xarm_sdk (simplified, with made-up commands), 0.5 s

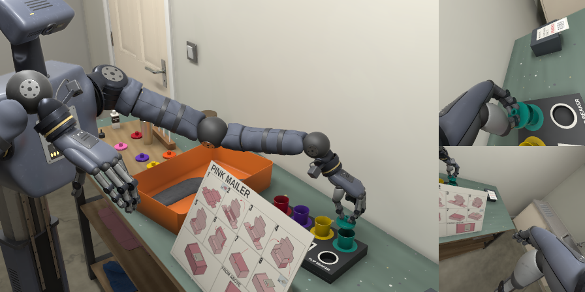R 460 -200 1321, 0 0 -100, 97 26 0, 96, tips 15 -12 123, 21 106 124, 4 106 125, -13 107 122, -28 104 102. L 747 400 1012, -1 0 -100, -99 -15 1, 6, tips 15 -35 124, 24 -57 125, 7 -56 125, -10 -43 56, -22 -42 51. Base. Camera 1026 -723 1783, -47 76 -44, 86 52 -2
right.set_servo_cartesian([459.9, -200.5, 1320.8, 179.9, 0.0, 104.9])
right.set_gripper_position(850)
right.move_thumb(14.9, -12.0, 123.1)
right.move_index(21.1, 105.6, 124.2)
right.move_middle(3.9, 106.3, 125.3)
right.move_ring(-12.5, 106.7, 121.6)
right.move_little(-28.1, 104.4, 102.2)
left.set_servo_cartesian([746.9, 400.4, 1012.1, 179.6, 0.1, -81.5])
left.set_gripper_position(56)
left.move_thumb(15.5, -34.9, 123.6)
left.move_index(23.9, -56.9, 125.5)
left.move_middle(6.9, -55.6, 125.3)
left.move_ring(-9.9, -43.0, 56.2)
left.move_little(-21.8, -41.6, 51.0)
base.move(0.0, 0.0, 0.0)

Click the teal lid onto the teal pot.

right.set_servo_cartesian([459.2, -200.1, 1321.1, 180.0, -0.1, 104.7])
left.set_servo_cartesian([752.2, 395.7, 995.9, 180.1, -0.2, -83.5])
left.set_gripper_position(0)
left.move_thumb(16.0, -46.9, 119.6)
left.move_index(21.9, -49.7, 122.4)
left.move_middle(5.7, -49.3, 122.3)
left.move_ring(-10.1, -42.4, 56.0)
left.move_little(-21.3, -41.1, 51.3)
